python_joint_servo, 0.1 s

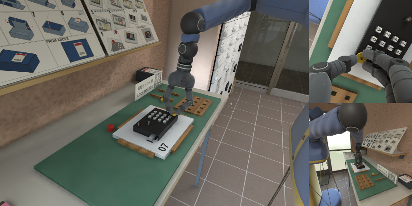R joints 101 56 -113 130 -67 -3 139, 572 -247 85, 3 15 -99, 92 39 9, 9, tips 0 -17 175, 15 13 177, -15 15 177. Torso joints 714. Base. Camera 289 493 522, 41 -79 -46, -87 -49 6
arm.servo_j([1.761, 0.975, -1.968, 2.271, -1.169, -0.058, 2.418])
arm.gripper.move(0.009)
arm.move_thumb(0.000, -0.017, 0.175)
arm.move_index(0.015, 0.013, 0.177)
arm.move_middle(-0.015, 0.015, 0.177)
torso.move(0.714)
base.move(0.000, 0.000, 0.000)

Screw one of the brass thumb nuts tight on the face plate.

arm.servo_j([1.753, 0.976, -1.960, 2.271, -1.168, -0.063, 2.812])
arm.gripper.move(0.011)
arm.move_thumb(0.000, -0.018, 0.176)
arm.move_index(0.015, 0.018, 0.177)
arm.move_middle(-0.015, 0.018, 0.177)
